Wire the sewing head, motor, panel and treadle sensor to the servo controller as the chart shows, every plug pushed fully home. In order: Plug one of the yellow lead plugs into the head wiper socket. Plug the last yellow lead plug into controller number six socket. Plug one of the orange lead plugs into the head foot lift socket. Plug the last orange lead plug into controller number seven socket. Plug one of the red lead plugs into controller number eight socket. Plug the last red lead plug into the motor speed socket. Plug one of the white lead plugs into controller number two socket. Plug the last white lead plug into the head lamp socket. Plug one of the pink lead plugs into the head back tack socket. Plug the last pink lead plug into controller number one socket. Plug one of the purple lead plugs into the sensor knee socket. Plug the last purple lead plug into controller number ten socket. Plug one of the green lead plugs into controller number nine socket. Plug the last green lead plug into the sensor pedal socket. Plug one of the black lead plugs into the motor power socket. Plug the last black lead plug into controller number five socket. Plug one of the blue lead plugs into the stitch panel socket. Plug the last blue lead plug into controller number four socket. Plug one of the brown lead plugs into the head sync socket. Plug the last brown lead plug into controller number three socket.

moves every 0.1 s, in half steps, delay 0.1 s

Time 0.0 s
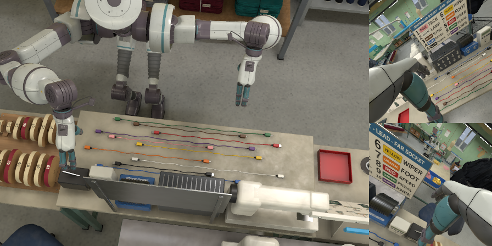C566 R398839372500600500488500401119t521486652i530630654m506630655e320835461 L560848444500600500512500599119t521514652i530370654m506370654e601874540

hold
B500501500
B498504500
B496507500
B494511500
B493515500
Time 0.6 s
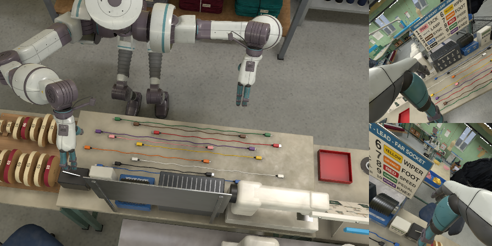C566 R401839373500600501488501401119t521486652i530630654m506630655e322835462 L562848445500600500512500599119t521514652i530370654m506370654e604874541

B491519499
B489522499
B488525499
B486528500
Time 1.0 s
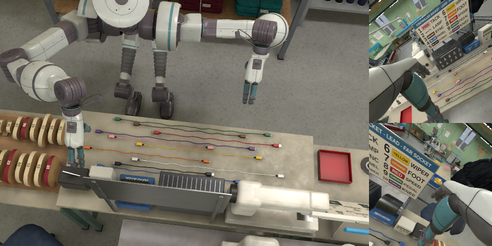C566 R408839375500600501487501401119t521486652i530630654m506630655e331835465 L570848448500600500512500599119t521514652i530370654m506370654e613874544

B485530500
B484533500
B483535499
B482537499
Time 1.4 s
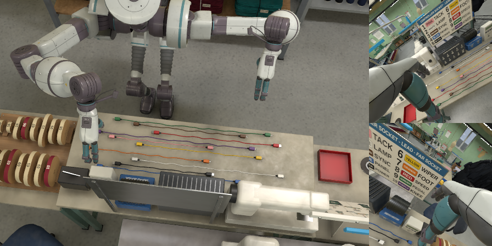C566 R422839380500600500487500401119t521486652i530630654m506630655e345835470 L583848453500600500512500599119t521514652i530370654m506370654e627874549

B481538499
B480539499
B480540499
B480541499
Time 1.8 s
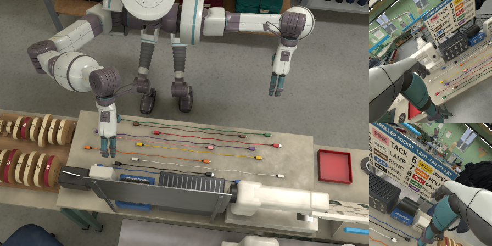C566 R438839386500600500487500401119t521486652i530630654m506630655e362835477 L600848458500600500513500599119t521514652i530370654m506370654e644874554

B480541499
B480541499
B480540500
B480539500
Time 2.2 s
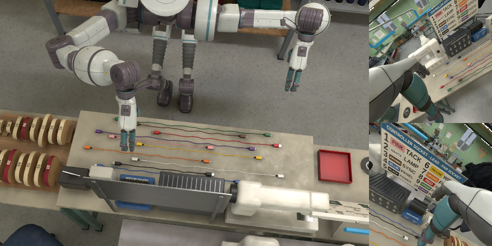C566 R458839393500600500487500401119t521486652i530630654m506630655e380835483 L620848465500600500513500599119t521514652i530370654m506370654e662874560

B481538499
B482536499
B483534499
B485532500
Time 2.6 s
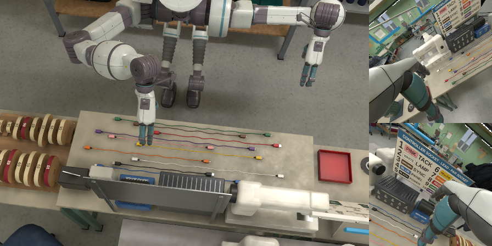C566 R472839398500600500487500401119t521486652i530630654m506630655e395835489 L634848470500600500513500599119t521514652i530370654m506370654e677874565

B486529499
B487526499
B488523499
B490520500
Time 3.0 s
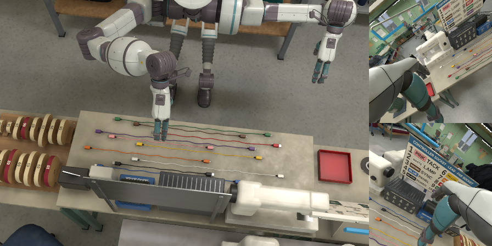C566 R484839402500600500486500401119t521486652i530630654m506630655e407835493 L646848473500600500513500599119t521514652i530370654m506370654e689874569

B492517500
B494513500
B495510500
B497506500
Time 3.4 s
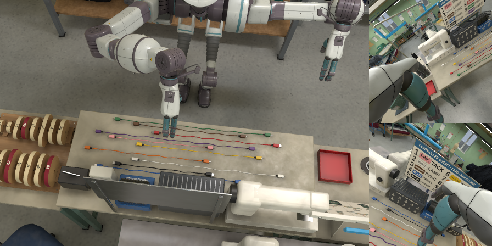C566 R491839405500600500486500401119t521486652i530630654m506630655e413835495 L653848476500600500513500599119t521514652i530370654m506370654e695874571

hold
hold
hold
hold
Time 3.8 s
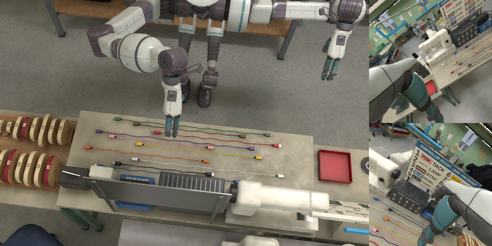C566 R491839405500600500486500401119t521486652i530630654m506630655e414835495 L654848476500600500513500599119t521514652i530370654m506370654e696874571

hold
hold
E488498
E461495
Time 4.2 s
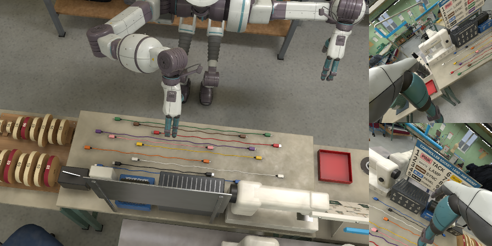C566 R491839405500600500486500401119t521486652i530630654m506630655e414835495 L654848476500600500513500599119t521514652i530370654m506370654e696874571

E428490
E402487
E397486
E414488
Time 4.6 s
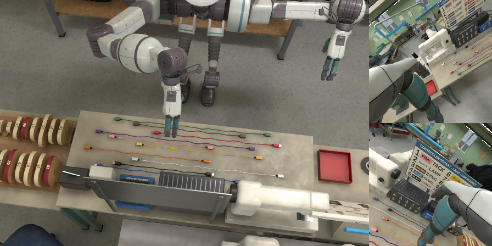C566 R491839405500600500486500401119t521486652i530630654m506630655e414835495 L654848476500600500513500599119t521514652i530370654m506370654e696874571

E446493
hold
hold
hold
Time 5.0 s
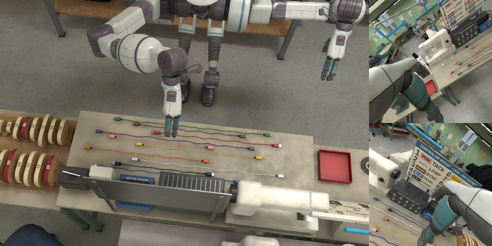C566 R491839405500600500486500401119t521486652i530630654m506630655e414835495 L654848476500600500513500599119t521514652i530370654m506370654e696874571

hold
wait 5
L502502500
L502504498
L504504497500498500500
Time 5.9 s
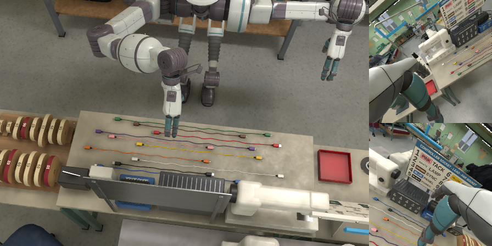C566 R491839405500600500486500401119t521486652i530630654m506630655e414835495 L654848476500600500513500599119t521514652i530370654m506370654e696875571

L504504497
L504504499500498500500
L504506497
L504508497500498500500e501508494
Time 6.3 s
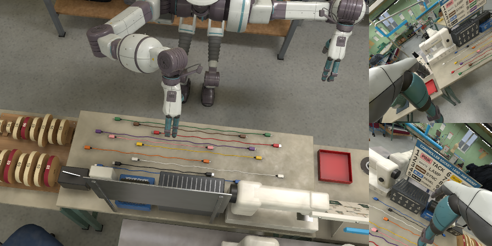C566 R491839405500600500486500401119t521486652i530630654m506630655e414835495 L655849475500600500512500599119t521514652i530370654m506370654e696875572

L506508497
L505508495500496500500
L507510495502496502500
L505512495
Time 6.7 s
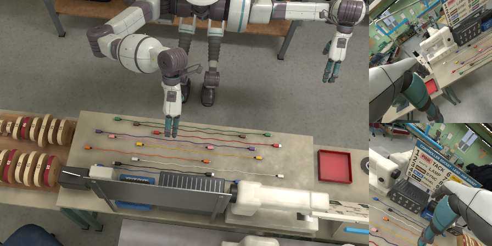C566 R491839405500600500486500401119t521486652i530630654m506630655e414835495 L656851475499600501510499600119t521514652i530370654m506370654e696876572

L507512495500498500500e502508498
L507514495500496500500e500510500
L507512495500496500500e502510500
L509516495502496500500e502508500
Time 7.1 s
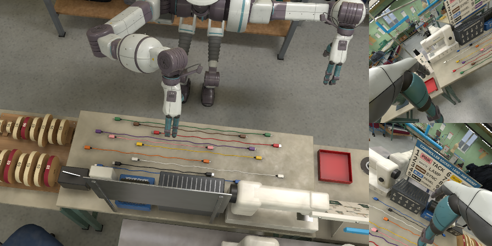C566 R491839405500600500486500401119t521486652i530630654m506630655e414835495 L657854474499600501508499600119t521514652i530370654m506370654e696878572

L509516495502496500500e502508500
L509518493502496502500e500510502
Re502502498 L509518493500496502500e500514500
L509518493500496500500e498518500
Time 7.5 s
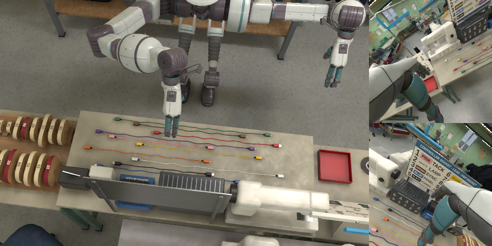C566 R491839405500600500486500401119t521486652i530630654m506630655e414836495 L660857472498600502505498600119t521514652i530370654m506370654e696880572

L509518493500496500500e498514498
L509522491502494500500e500514502
L507522491502494502500e500514502
L507524489e497514496
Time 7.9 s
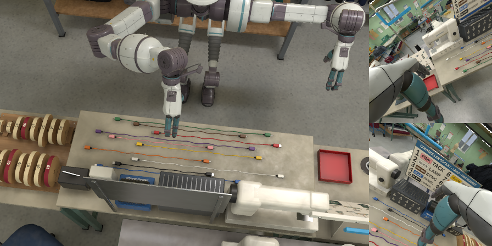C566 R491839405500600500486500401119t521486652i530630654m506630655e414836495 L661861471498600503501497600119t521514652i530370654m506370654e696883572

L509524489500496502500e497518494
L507524489500496500500e497516494
L505528489502496500500e500518498
L504528487502496500500e500518498
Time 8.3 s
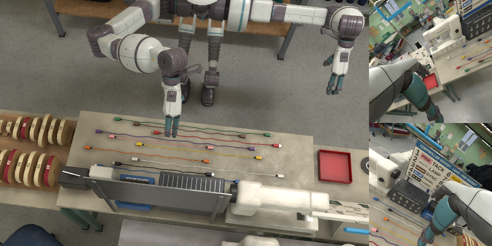C566 R491839405500600500486500401119t521486652i530630654m506630655e414836495 L662866468497600504499496600119t521514652i530370654m506370654e696886571

L504528485502496502500e497516492
L504526483500496502500e497518492
L502528486500496502500e497520492
L500534486502496502500e496526488
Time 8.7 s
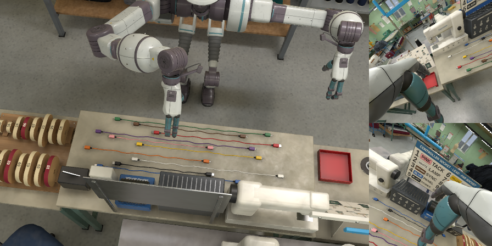C566 R491839405500600501486501401119t521486652i530630654m506630655e414836495 L663873465496600505496495600119t521514652i530370654m506370654e695891570

L500528482e496518488
L498530482502498500500e496518488
L496532482502498500500e496518488
L493530479e496518486
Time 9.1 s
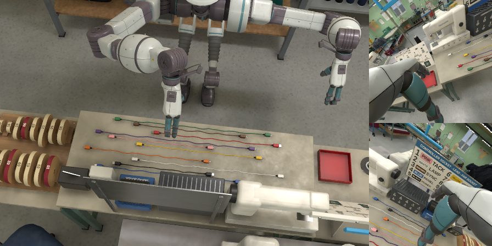C566 R491839405500600500486500401119t521486652i530630654m506630655e414836495 L662879461495600506494493600119t521514652i530370654m506370654e694894567

L491532479502498502500e496520486
L491530477e493524481
L489530477500498500500e494522483
L487530478e493522481
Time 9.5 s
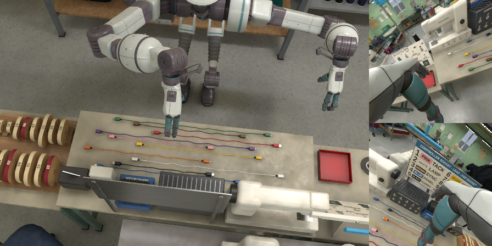C566 R491839405500600500486500401119t521486652i530630654m506630655e414835495 L660886457495600507492492599119t521514652i530370654m506370654e693898564

L485530476e493518479
L482528474502500500500e493520475
L480530474e493516477
L478528473e493516477
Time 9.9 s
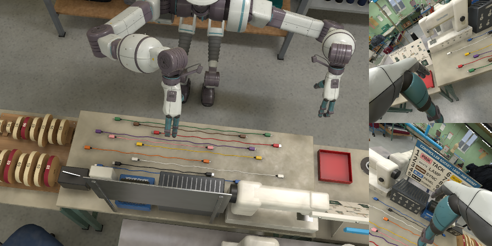C566 R491839405500600500486500401119t521486652i530630654m506630655e414836495 L657892451495599509492491599119t521514652i530370654m506370654e692902559

L476526473500500498500e493516475
L474524473500502498500e490518469
L472524471500502498500e490516471
L470522470500502498500e490512469
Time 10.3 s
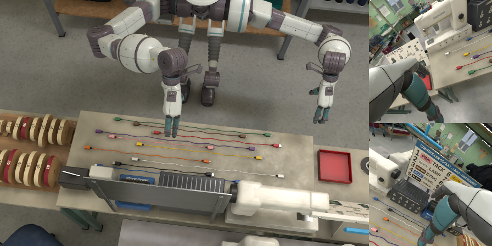C566 R491839405500600500486500401119t521486652i530630654m506630655e414836495 L652896446496600509493491599119t521514652i530370654m506370654e690905553

L470522472500502498500e490512471
L468522472500502498500e490512469
L466520472499502496500e490512469
L464518470497504496500e488510467
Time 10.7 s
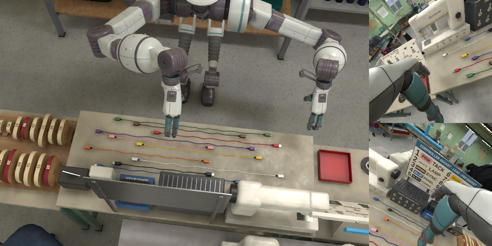C566 R491839405500600500486500401119t521486652i530630654m506630655e414836495 L646901440499600509494490599119t521514652i530370654m506370654e688906547

L462514471497504496500e488508467
L462514473499504496500e487506465
L460514475499504496500e487504465
L460512473499504496500e487502465
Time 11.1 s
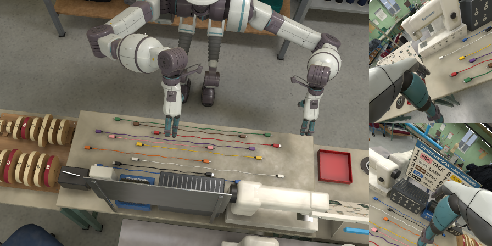C566 R491839405500600500486500401119t521486652i530630654m506630655e414836495 L637904434503600509497491600119t521514652i530370654m506370654e686907540

L458510475497502496500e487500465
L458508475497502494500e487496465
L457508477497504494500e488494467
L457504477499504494500e487492465
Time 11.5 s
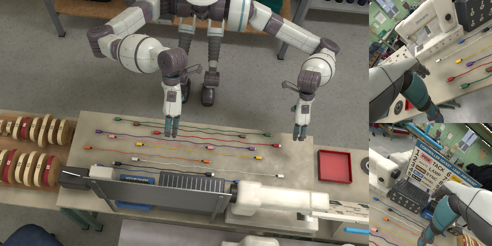C566 R491839405500600500486500401119t521486652i530630654m506630655e414836495 L629905430506599508499492600119t521514652i530370654m506370654e683906532

L457504479499504494500e487490465
L459504479497504492500e488488467
L459502481497504492500e490486471
L459500483497504494500e488484469
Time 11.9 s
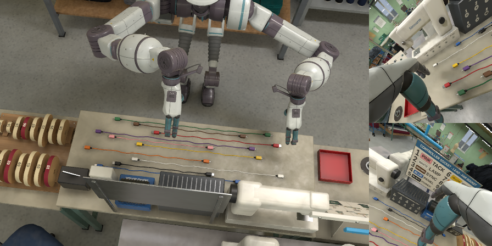C566 R491839405500600500486500401119t521486652i530630654m506630655e414836495 L621906425512599507501493600119t521514652i530370654m506370654e680904525

L459498483497504494500e488482469
L459500483497504492500e488482471
L462498485497504490500e488480471
L464496487497504490500e488476471
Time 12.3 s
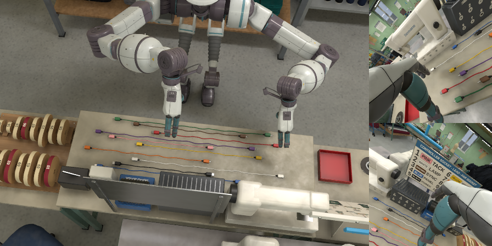C566 R491839405500600500486500401119t521486652i530630654m506630655e414836495 L613906422518598505503494600119t521514652i530370654m506370654e678900518

L464496489497504492500e488478473
L466494488497502492500e488476473
L468494488497502492500e489476475
L470494490495502491500e489474477
